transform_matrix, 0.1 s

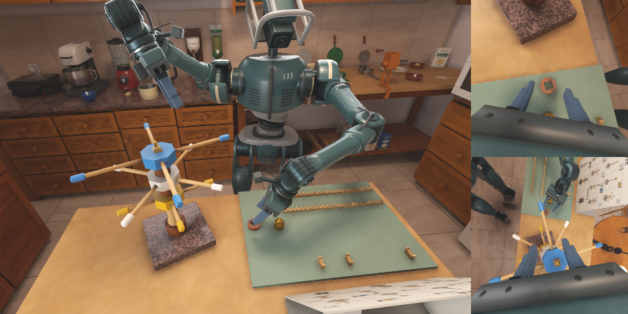R 530 -234 431, 8 41 -91, 80 51 31, 48. L 542 -17 78, -7 -50 -87, -99 15 -1, 58. Base. Camera 1078 -3 655, -82 -13 -56, -13 99 -3
right matrix: -0.591 0.802 0.084 0.530 0.754 0.513 0.411 -0.234 0.287 0.307 -0.908 0.431; gripper: 0.048
left matrix: -0.132 -0.989 -0.070 0.542 -0.855 0.149 -0.497 -0.017 0.502 -0.006 -0.865 0.078; gripper: 0.058
base: 0.000 0.000 0.000

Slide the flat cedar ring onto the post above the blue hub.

left matrix: -0.132 -0.989 -0.070 0.541 -0.855 0.149 -0.497 -0.019 0.502 -0.006 -0.865 0.074
